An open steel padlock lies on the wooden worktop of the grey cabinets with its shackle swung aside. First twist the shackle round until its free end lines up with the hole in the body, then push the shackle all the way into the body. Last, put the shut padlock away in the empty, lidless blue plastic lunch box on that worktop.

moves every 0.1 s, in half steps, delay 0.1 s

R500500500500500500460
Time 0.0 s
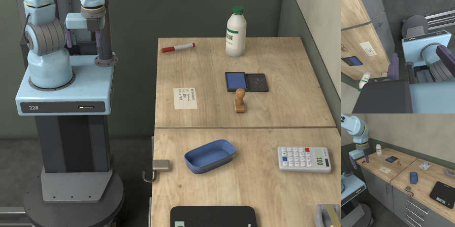C536 R443691599500600500400500497072e392614657

R505506490500500500460
R513514475500500500460
R525528452500500500460
R537540430500500500472
R546552412
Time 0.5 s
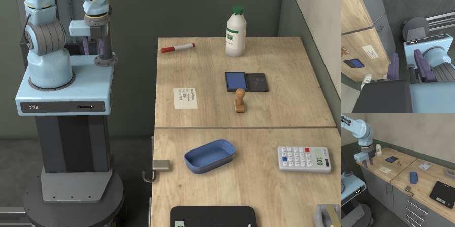C536 R448696589500600500400500497017e399616646

R549560404
R551564403
R551564403
R549566404
R549568407
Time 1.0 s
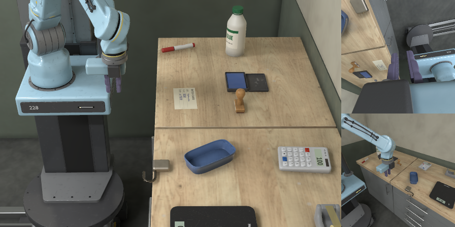C536 R462713563500600501400500497017e416627620

R549572410
R547576408
R546582412
R541584419
R539588426
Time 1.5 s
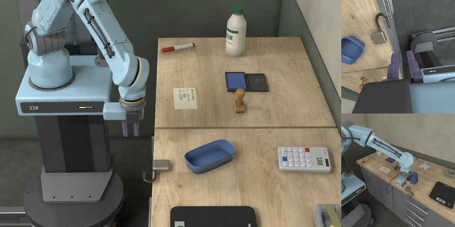C536 R475734539500600501400500497017e430649597

R534588436
R525574452497502500500
R516552470
R508526488
R503510495
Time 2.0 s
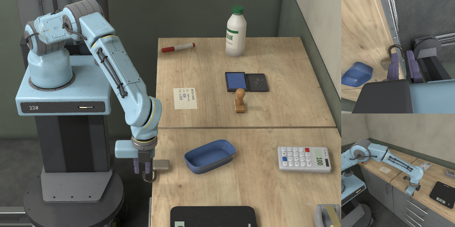C536 R481751528500600500400500498017e437666587

hold
hold
R500500503
R499500517500498500500
R497502530
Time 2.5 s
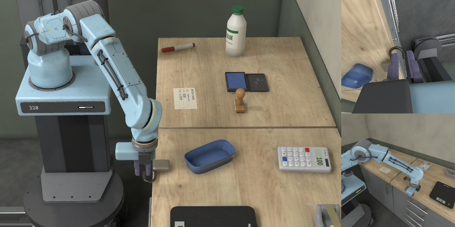C536 R481752529500600500400500497017e437665588

R498516534
R498530528
R499538517
R500536506
R499528498
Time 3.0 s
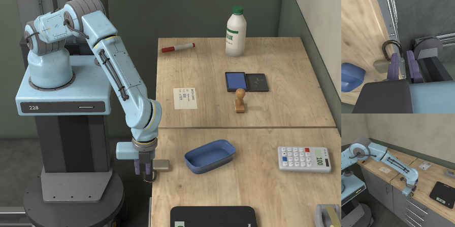C536 R480759535500600500400500497017e438664589

R499516498
R500504500
R500502500
hold
hold
R497498500
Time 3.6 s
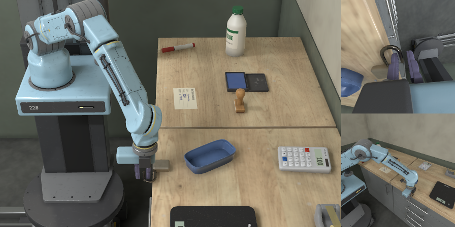C536 R480761535500600500400500497017e438665588

R494498500500500500491
R494498500
hold
hold
hold
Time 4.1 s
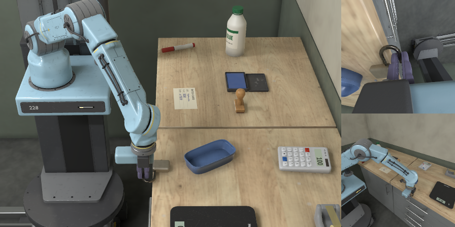C536 R479761535500600500400500497007e437665588

hold
R500490500
R502482499
R504476499
R508476501
R510478502
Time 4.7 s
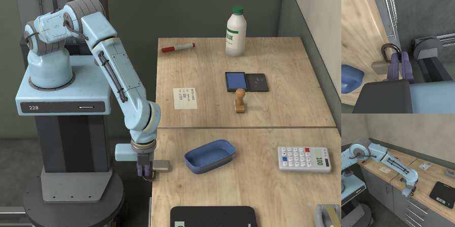C536 R480757535500600500400500497007e437663590

R511480501
R510484499
R510490499500500500506
hold
hold
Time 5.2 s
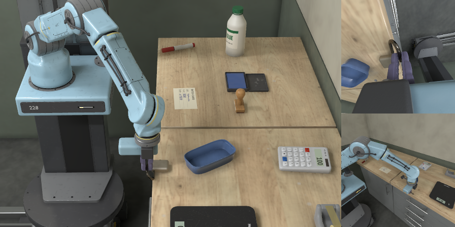C536 R482753535500600500400500497013e438662591

R500500500
R503498500
R516494500
R530492501
R533494501
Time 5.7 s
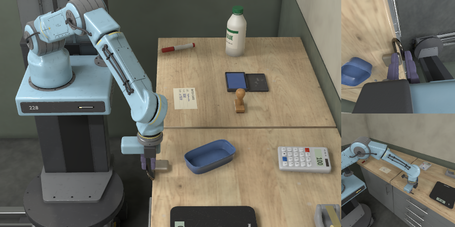C536 R486751535500600500400500497013e440663591

R530496501
R525498502
R527500500
R527506500
R526510499
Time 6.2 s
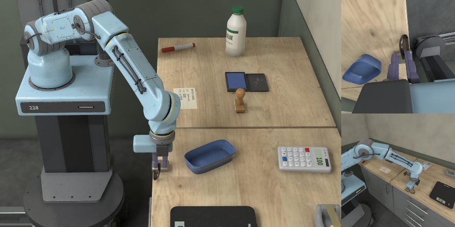C536 R493751536500600500400500497013e444668591

R524514500
R523520502
R517520501
R510520499
R507516499
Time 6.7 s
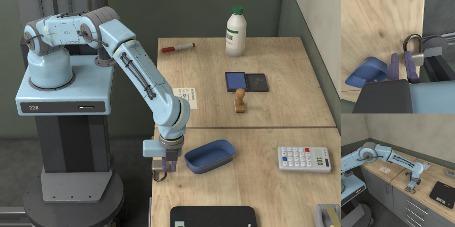C536 R499756536500600500400500497013e448673591

R504514499
R501508502
hold
hold
R500488500
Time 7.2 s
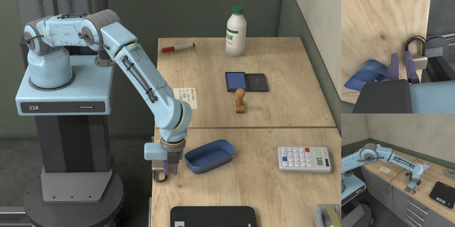C536 R499758536500600500400500497013e448674591

R498472501500498500540
R497468503502486499540
R494476505505470496540
R490488506506448495540
R485494510508430493538
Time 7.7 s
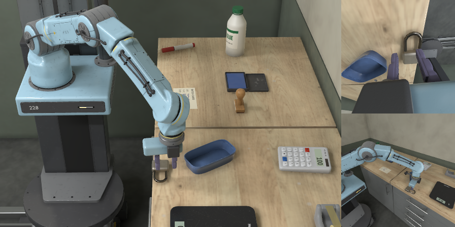C536 R498752537502600502403503474048e445670590

R485498513509420492500
R483498514509416492500
R483498514509416492500
R482498516509416492500
R482500513509416492500
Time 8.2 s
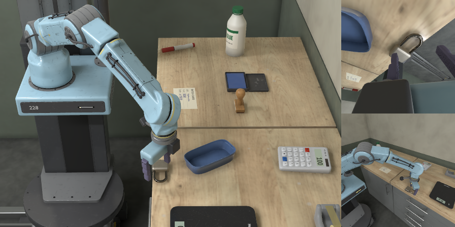C536 R493751541503599513450513414072e436669585

R482498513509418492500
R485504510509432495500
R489510509507450496500
R494522505505472496500
R496532501
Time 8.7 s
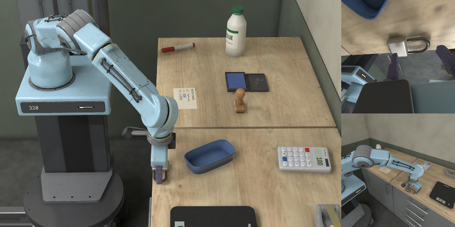C536 R490753543499598521504521402072e433672581

R500530500
R501524502500500500491
R501520502
hold
hold
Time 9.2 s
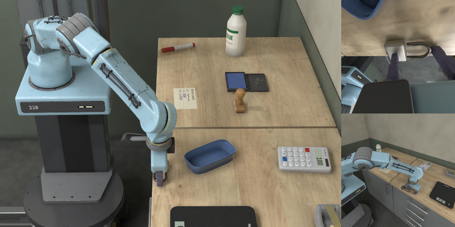C536 R490756543500598520504520402063e433673580

R501520502500500503491
hold
R501520502500500500493
R501520502500500500490
R501520502500500500490
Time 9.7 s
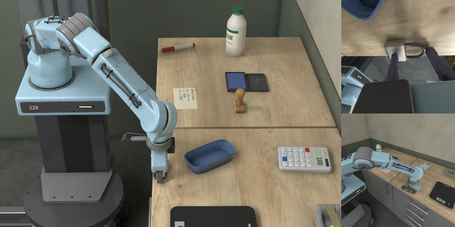C536 R490756543499598520504520402053e433673580

hold
R500520506501500502505
hold
hold
hold
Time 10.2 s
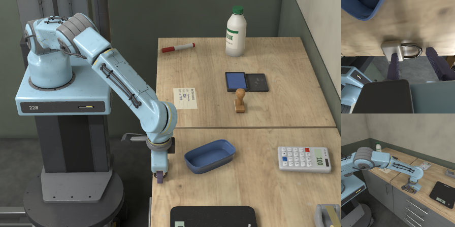C536 R490756543500598520505520402053e433673580

hold
hold
hold
R502502499500500500500
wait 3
R500502500
R500502500500500500504
R500498503493500501500
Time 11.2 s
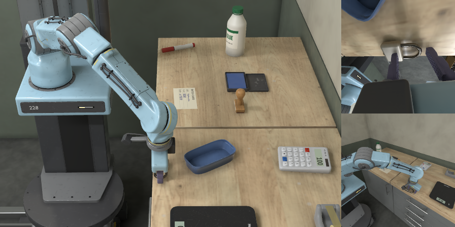C536 R490756543500598520505520402055e433673581

R501492504482502500500
R500490516479502500500
R501492531483500499500
R503498540486500499500
R504500541487500501500
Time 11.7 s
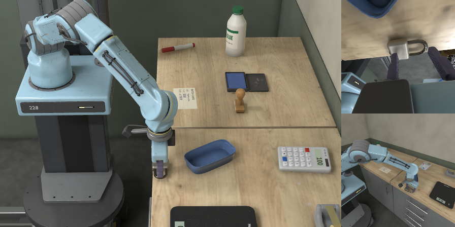C536 R490755549500600504504504400057e433662587

R502508530492500499500
R501522513496500501497
R500528500
R500524494
R499514493
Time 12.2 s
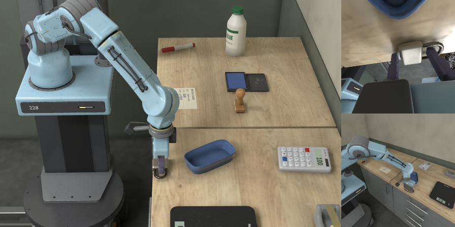C536 R490760552500600500504500400054e435662589

hold
hold
R500500500500500500480
hold
hold
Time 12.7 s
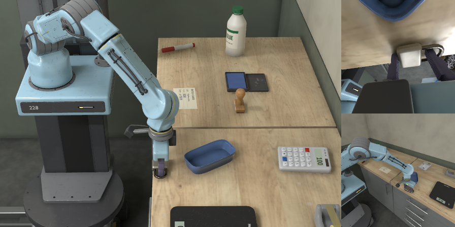C536 R490760552500600500504500400042e435663588

hold
hold
hold
R500500500500500500490
hold
